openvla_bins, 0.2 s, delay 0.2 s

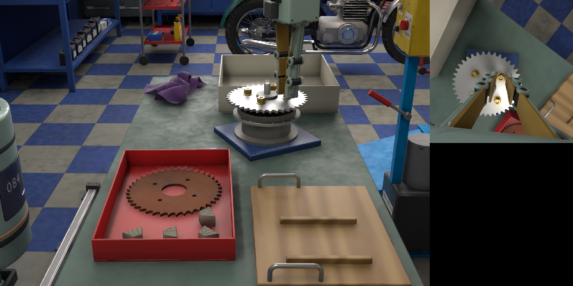R 175 -136 1319, 1 91 41, 40 37 -84, 25. Camera 561, -1 -91 -41

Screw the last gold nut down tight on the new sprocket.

128 128 128 128 112 121 37
